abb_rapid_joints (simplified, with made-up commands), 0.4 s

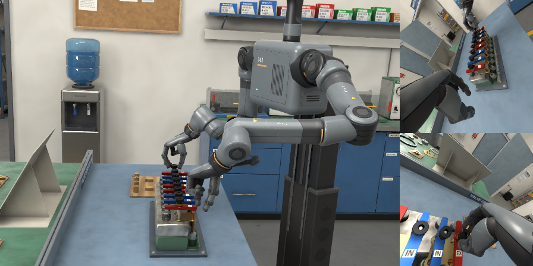R joints -10 13 -39 117 -33 -97 77, 417 -168 180, -2 -2 -100, 70 -71 0, 26, tips 17 25 124, 25 68 125, 6 67 125, -14 42 57. L joints 15 64 -24 103 90 -58 -60, 539 300 216, 17 4 -98, -25 97 0, 13, tips 16 -26 123, 25 -67 125, 6 -43 74, -13 -40 67. Torso joints 891. Base. Camera 1128 1417 719, -44 -87 -23, -89 45 5
T_ROB_R: MoveAbsJ [-9.6,12.6,-38.6,116.9,-33.0,-96.6,76.7], v10, fine, tool0;
T_ROB_R: g_MoveTo 25.8;
T_ROB_R: Set_thumb [16.9,25.2,123.8];
T_ROB_R: Set_index [25.4,67.6,124.9];
T_ROB_R: Set_middle [5.6,67.5,124.8];
T_ROB_R: Set_ring [-13.5,42.4,56.7];
T_ROB_L: MoveAbsJ [15.2,64.4,-24.4,102.9,90.0,-57.9,-60.2], v10, fine, tool0;
T_ROB_L: g_MoveTo 12.6;
T_ROB_L: Set_thumb [16.3,-26.1,123.5];
T_ROB_L: Set_index [25.3,-67.0,124.7];
T_ROB_L: Set_middle [5.6,-43.3,74.3];
T_ROB_L: Set_ring [-13.1,-40.1,66.5];
Set_torso [891.4];
Set_base [0.0,0.0,0.0];

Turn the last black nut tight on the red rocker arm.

T_ROB_R: MoveAbsJ [-13.2,36.1,-36.6,129.7,-7.1,-69.9,47.8], v300, fine, tool0;
T_ROB_R: g_MoveTo 25.3;
T_ROB_R: Set_thumb [16.9,26.1,123.8];
T_ROB_R: Set_index [25.5,67.5,124.9];
T_ROB_R: Set_middle [5.6,67.1,124.8];
T_ROB_R: Set_ring [-13.4,40.4,64.8];
T_ROB_L: MoveAbsJ [15.3,64.5,-24.3,103.0,90.0,-57.9,-60.1], v10, fine, tool0;
T_ROB_L: g_MoveTo 12.9;
T_ROB_L: Set_thumb [16.4,-26.1,123.5];
T_ROB_L: Set_index [25.2,-66.6,124.7];
T_ROB_L: Set_middle [5.6,-43.3,74.5];
T_ROB_L: Set_ring [-13.2,-40.4,66.2];
